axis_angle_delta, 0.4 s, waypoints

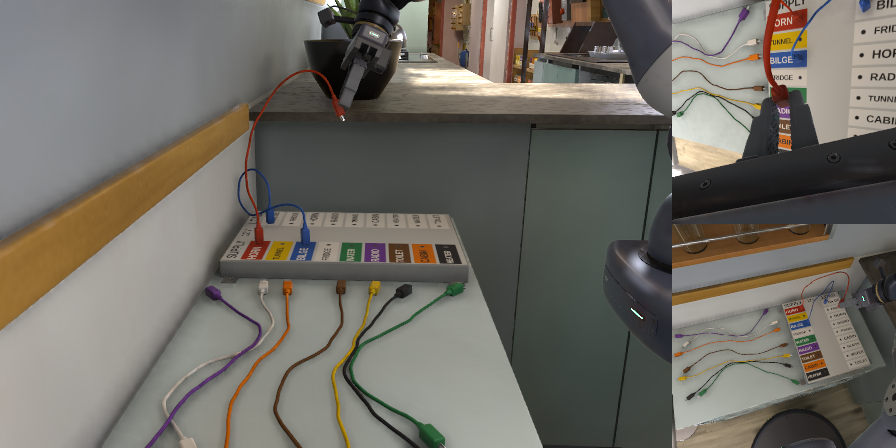R 563 -257 260, 32 43 -84, 25 -90 -36, 13. Base. Camera 514 871 383, 5 -96 -29, -100 -6 0

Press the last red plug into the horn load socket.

position: 0.6 -7.4 -7.6; rotation: -0.50 -0.78 0.38 22.2; gripper: 0.0
base: 0.0 0.0 0.0
